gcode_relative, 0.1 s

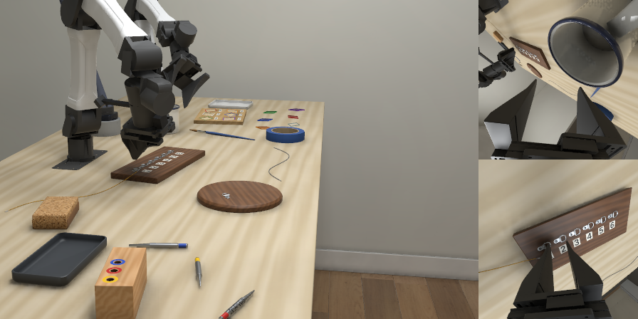R 244 -392 54, 5 35 -93, 24 90 35, 29. L 215 37 109, 33 -73 -60, 52 67 -52, 75. Camera 753 -1812 432, -18 95 -26, 98 19 1

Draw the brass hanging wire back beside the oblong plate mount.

T1 G91 G1 X0.7 Y-10.7 Z4.6 A-1.8 B0.3 C-6.5 S29.0
